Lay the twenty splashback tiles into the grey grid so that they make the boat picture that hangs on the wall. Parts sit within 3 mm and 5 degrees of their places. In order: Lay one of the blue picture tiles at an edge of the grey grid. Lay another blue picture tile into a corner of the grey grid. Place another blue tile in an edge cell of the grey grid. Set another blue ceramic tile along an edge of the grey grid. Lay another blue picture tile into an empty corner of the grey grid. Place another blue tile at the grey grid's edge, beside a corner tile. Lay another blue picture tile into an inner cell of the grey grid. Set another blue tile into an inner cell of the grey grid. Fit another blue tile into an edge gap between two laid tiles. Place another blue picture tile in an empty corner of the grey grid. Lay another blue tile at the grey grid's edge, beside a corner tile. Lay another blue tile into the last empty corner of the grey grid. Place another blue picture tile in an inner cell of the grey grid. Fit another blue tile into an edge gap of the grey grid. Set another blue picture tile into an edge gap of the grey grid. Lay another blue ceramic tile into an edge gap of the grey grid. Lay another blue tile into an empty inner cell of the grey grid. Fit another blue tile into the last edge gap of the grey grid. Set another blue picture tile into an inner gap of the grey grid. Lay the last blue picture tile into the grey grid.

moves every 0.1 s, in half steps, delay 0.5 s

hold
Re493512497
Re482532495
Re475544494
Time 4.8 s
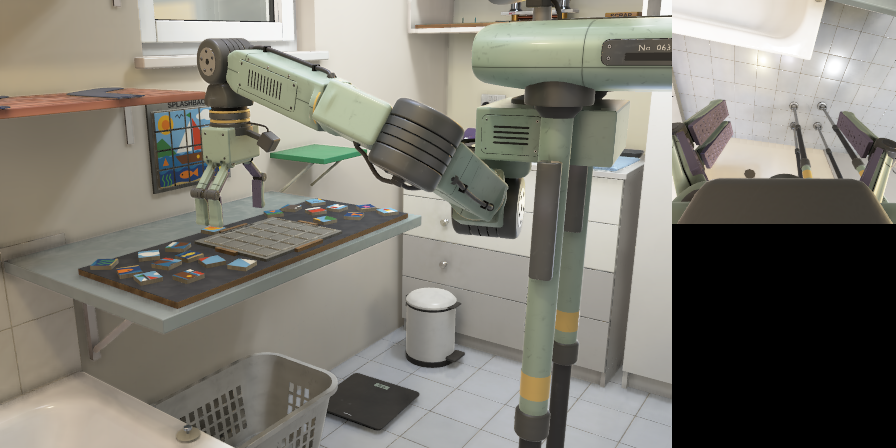C515 R459567510500600500547500588120e526530455

Re479538497
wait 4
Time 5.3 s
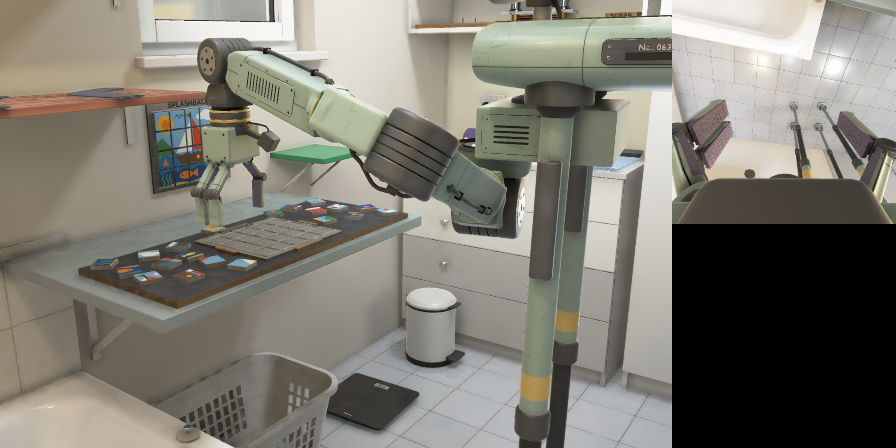C515 R459566510500600500547500588120e524533454

B501499500
B507496500
B516489500
B528481500
B538474499
B547468499
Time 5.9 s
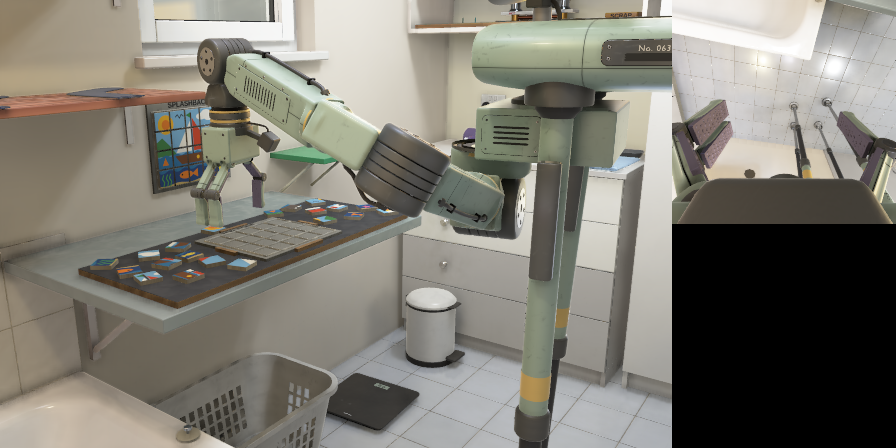C515 R459567510500600500547500589120e521538454

B553465499
B555463500
B555463500
B551465500
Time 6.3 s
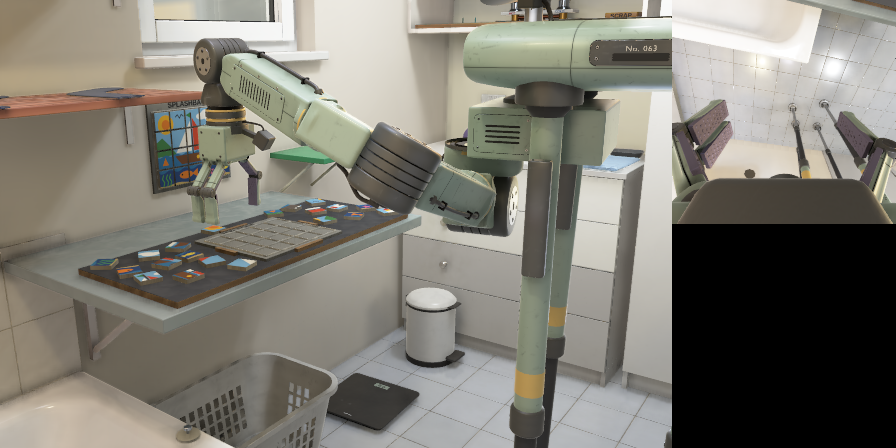C515 R456566516500600500547500589120e518538460

B547468499
B539474499
B529481499
B518488500
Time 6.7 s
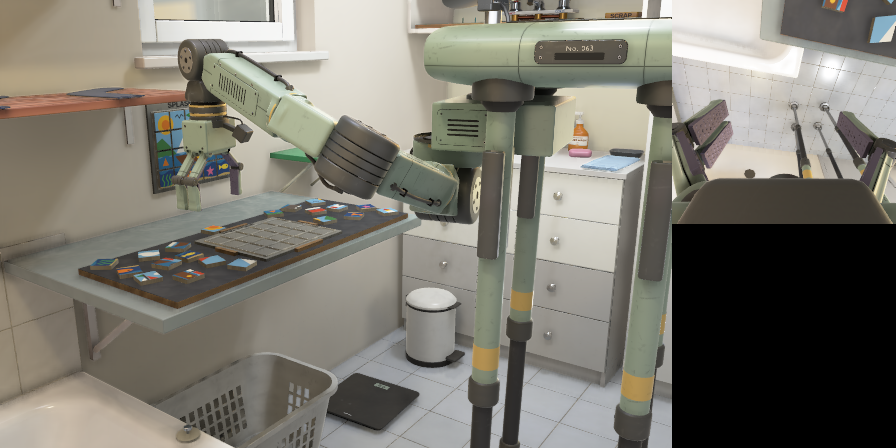C515 R444566539500600500547500588120e506538482

B508495500
hold
hold
hold
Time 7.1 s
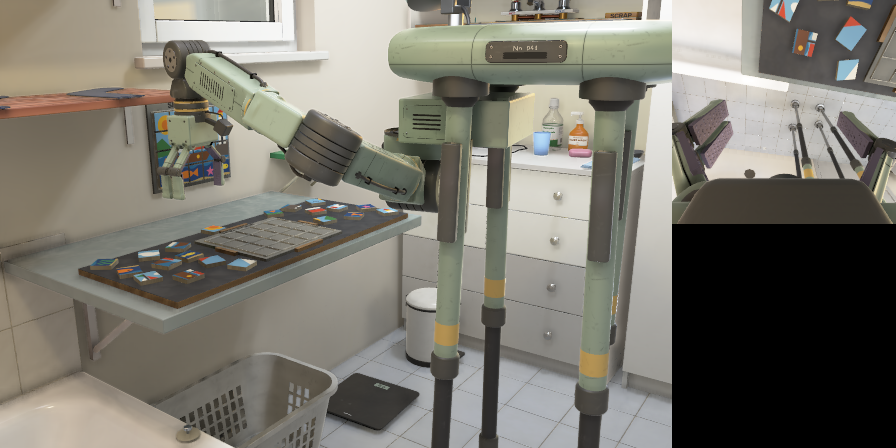C515 R434567559500600500547500588120e495538503

hold
hold
hold
R490508504500504500460e502488503
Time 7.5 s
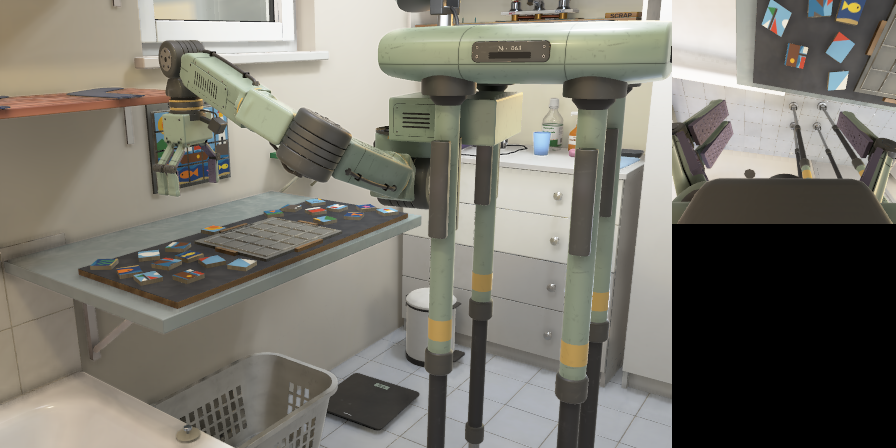C515 R430567565500600500547500588120e492538508

R479520508500510500460e498482508
R462540515500518500460e481496515
R449560520500524500460e462526515
R435582525500530500460e446546520
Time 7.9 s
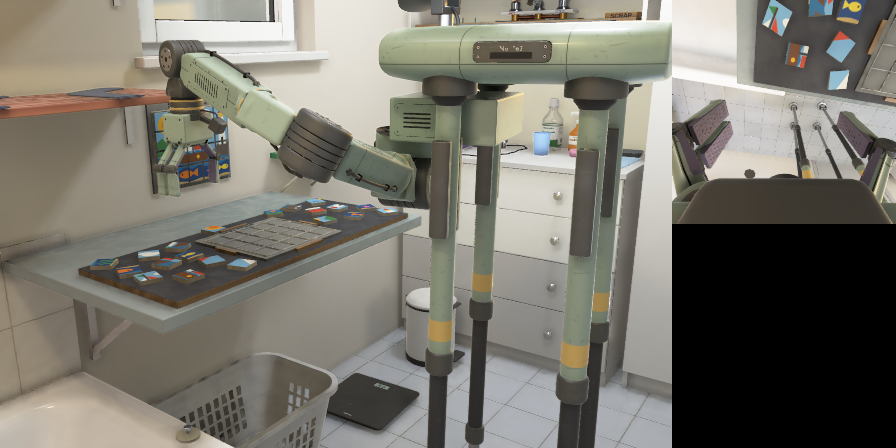C515 R430567565500600500547500588120e492538508

R428596529501534502460e441556523
R427602530501534502468e443558526
R427604530501534502500e445552533
R436594526499530503500
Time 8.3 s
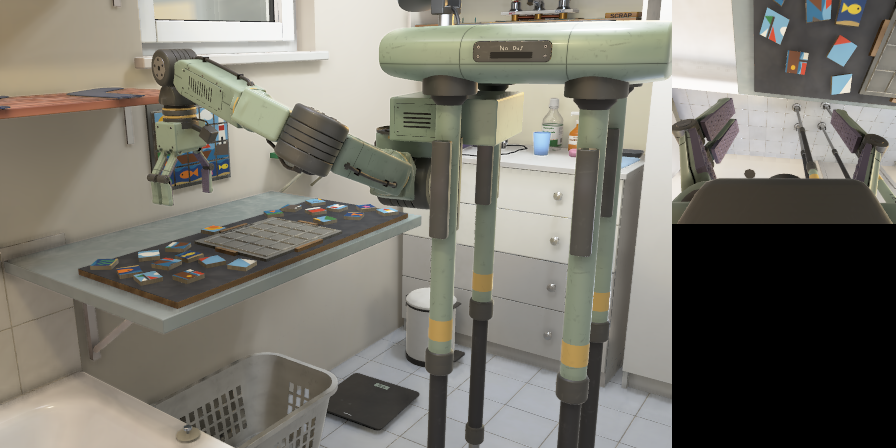C515 R425572567500600500555500584105e491536510

R451572519499524503500
R468548513499516503500
R481528507501508502500
hold
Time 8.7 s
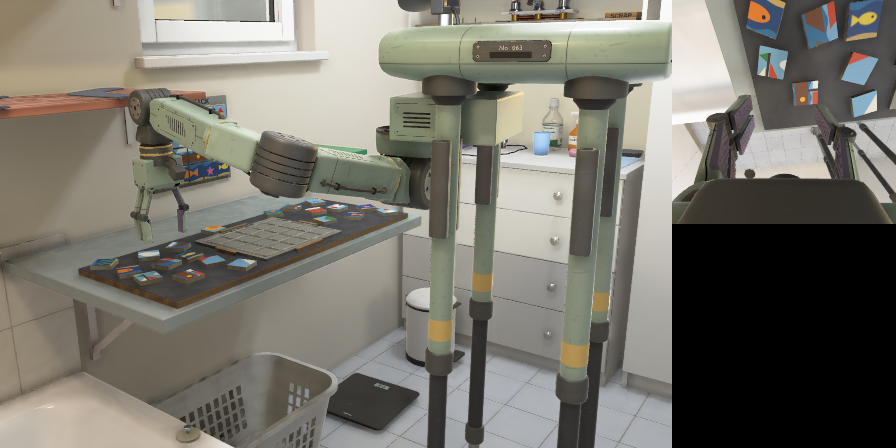C515 R410592573501600501573499569071e479546514

hold
R500500500
hold
R500502500
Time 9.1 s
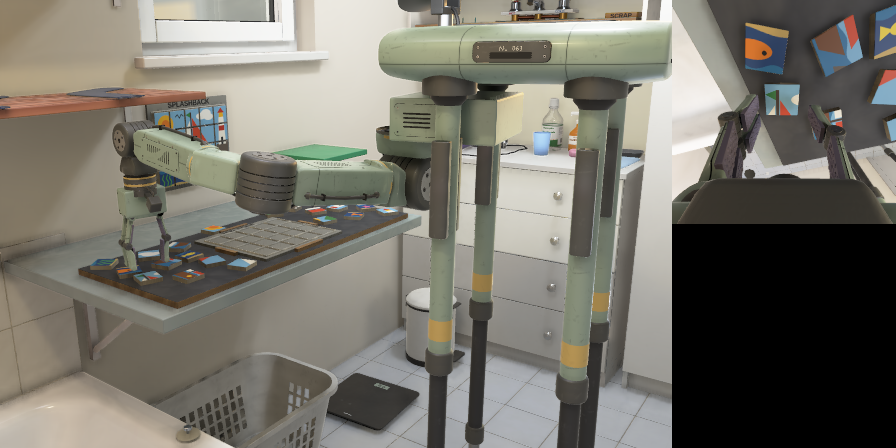C515 R401605576500600500582500557060e471555520

R500510500
R498520501
R498524501
R500522500
R500518500
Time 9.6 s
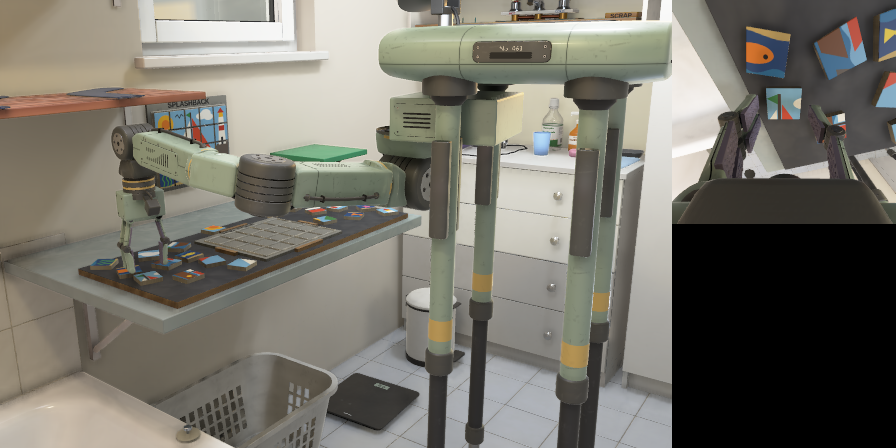C515 R401606577500600500583500556060e471556520

R500514500498500501481
hold
hold
hold
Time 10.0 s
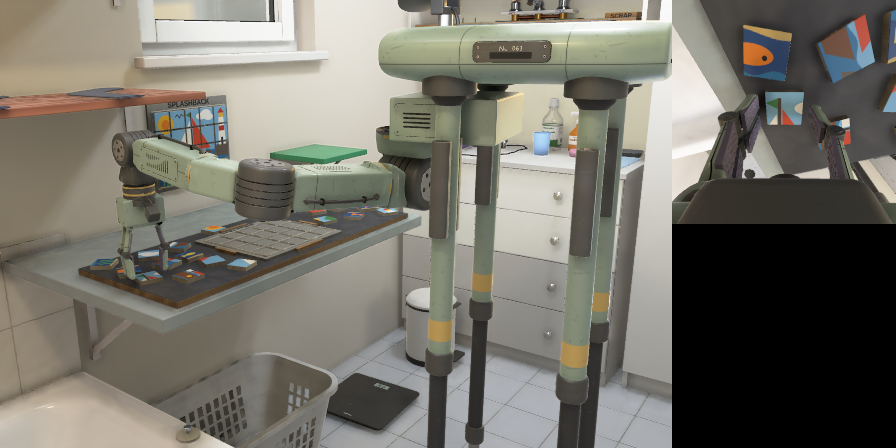C515 R401610577500600500583500556060e471558520

hold
hold
R500498500500500500492
R500486500
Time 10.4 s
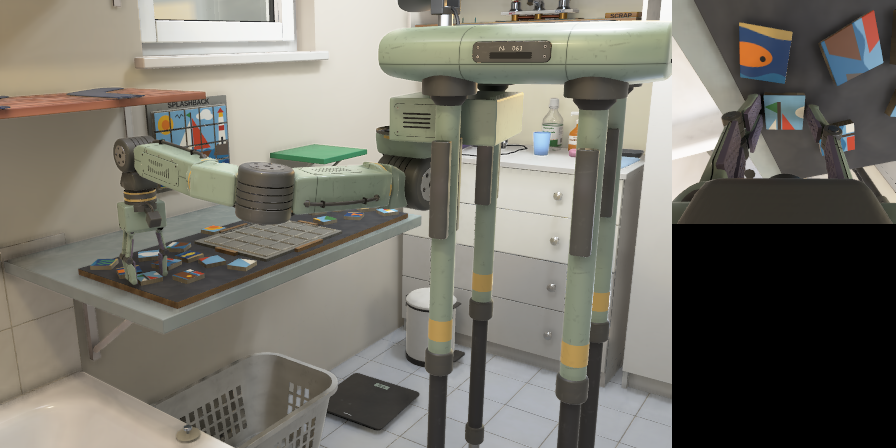C515 R401612577500600500583500556051e471559520

R501472502e503480501
R507464515e500476504
R516464533500498500500e495478510
R531472561500494500500e487484517
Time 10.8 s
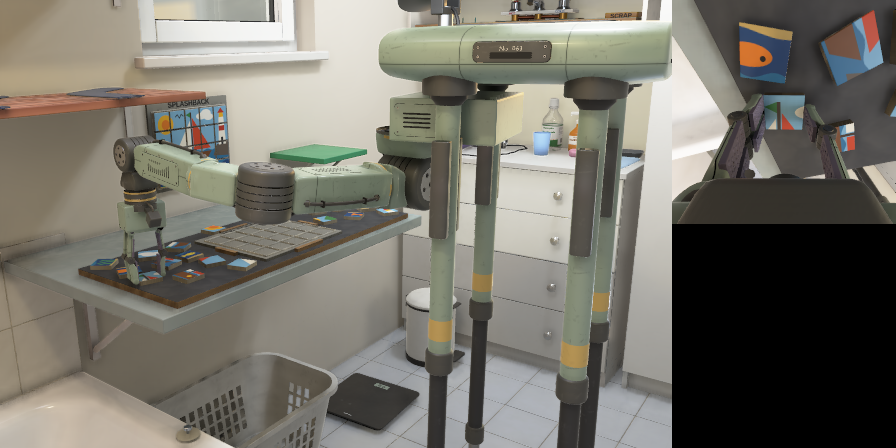C515 R401612577500600500583500556047e471559520

R544482584502490499500e483486522
R555492605502490499500e477488531
R558498615500488500500e470486543
R561500618500488500500e466490550
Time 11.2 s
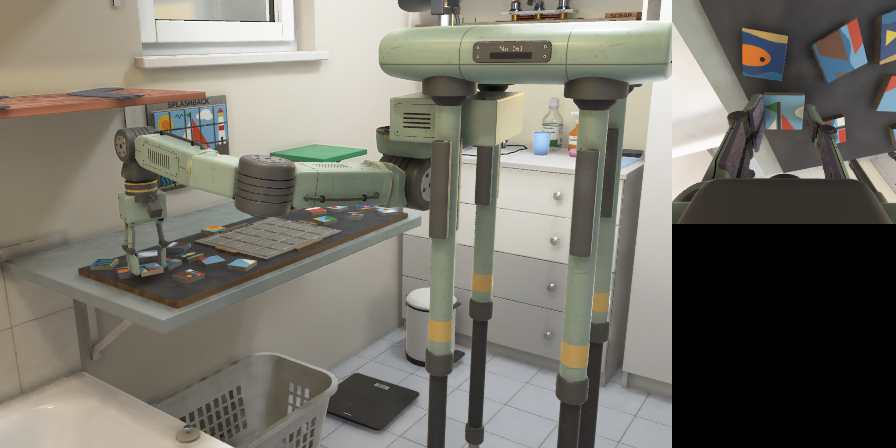C515 R402607579499600500582501557046e471556520

R561500618502488499500e464492556
R563502621502488499500e462492564
R562504620502486499500e462492574
R562504620502488499500e463490580
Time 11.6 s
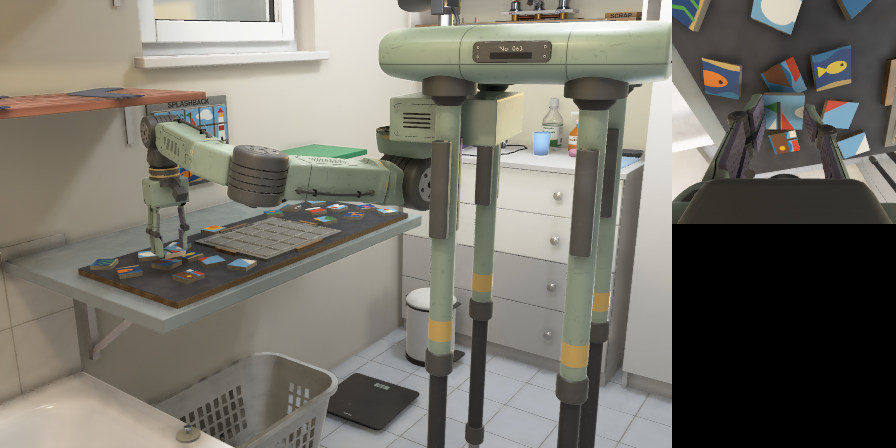C515 R411603597499600500579501562046e467553525

R563502621502488499500e464492589
R562500617500488500500e469490593
R560500613502488499500e475492594
R553502602502488499500e482490587
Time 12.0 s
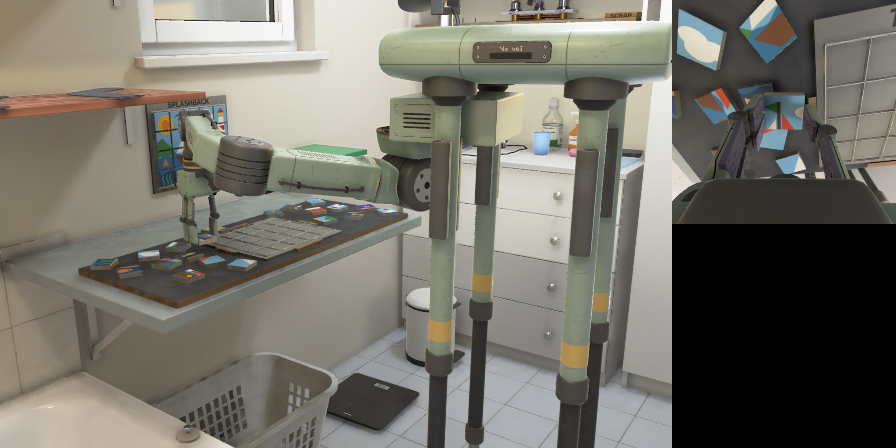C515 R422604618499600500573501568046e460550537

R541508580502492499500
R527510549500494500500
R514512526
R505506511
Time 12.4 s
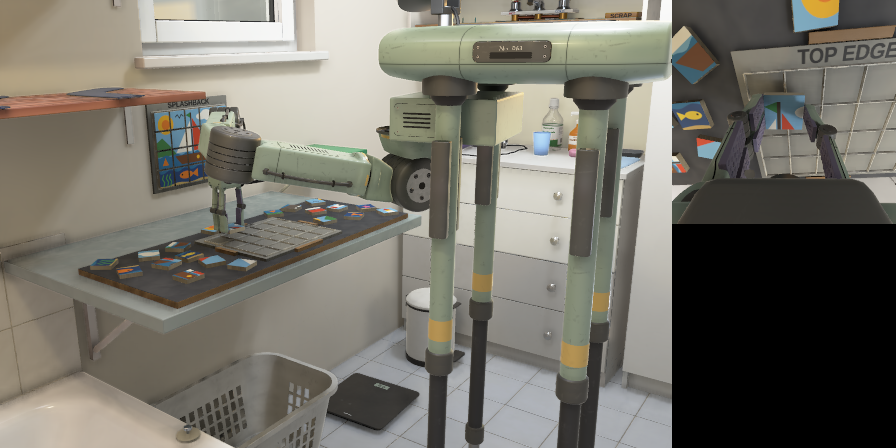C515 R436604646500600499566501575046e452548555

R500502504503500501500
hold
R499500498
hold
